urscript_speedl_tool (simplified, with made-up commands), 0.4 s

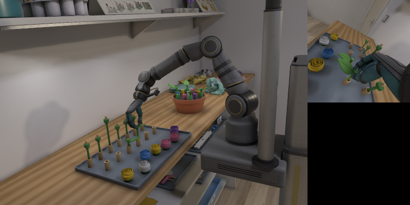R -110 420 1029, 12 97 -20, -84 0 -55, 8, tips 13 29 104, 20 50 105, 6 49 106. Base. Camera 524, -2 30 95, 100 8 0

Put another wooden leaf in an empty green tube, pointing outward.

speedl(in_tool([-0.068, -0.078, -0.086, -0.12, 0.02, 0.45]), a=5)
rq_move(255)
set_thumb([0.000, 0.000, 0.000])
set_index([0.000, 0.000, 0.000])
set_middle([0.000, 0.000, 0.000])
set_base([0.000, 0.000, 0.000])
